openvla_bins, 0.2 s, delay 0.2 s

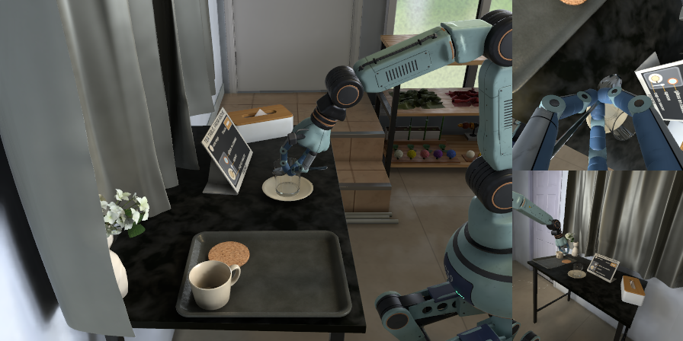R 87 -4 1164, -43 73 54, -24 -66 71, 0, tips 0 -7 146, 7 4 146, -8 5 146. Base. Camera 725, -3 -87 -49

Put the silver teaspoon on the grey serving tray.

122 150 103 128 118 122 0 128 128 128 128 128 128 128 128 128 128 128 128
